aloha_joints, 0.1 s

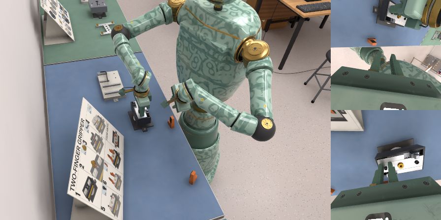R joints 79 17 -94 96 -136 98 70, 420 -26 91, 0 1 -100, -34 -94 -1, 14. L joints 64 49 -65 126 122 -89 -104, 328 93 201, -19 -54 -82, -28 -78 57, 25. Torso joints 396. Base. Camera 949 714 1040, -48 -52 -71, -78 63 7
[1.116, 0.863, -1.143, 2.195, 2.132, -1.546, -1.812, 0.23, 1.383, 0.301, -1.649, 1.676, -2.370, 1.718, 1.221, 0.12, 0.396, 0.000, 0.000, 0.000]

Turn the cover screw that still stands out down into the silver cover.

[1.115, 0.866, -1.141, 2.196, 2.133, -1.546, -1.815, 0.23, 1.387, 0.260, -1.652, 1.634, -2.369, 1.727, 1.221, 0.11, 0.396, 0.000, 0.000, -0.002]
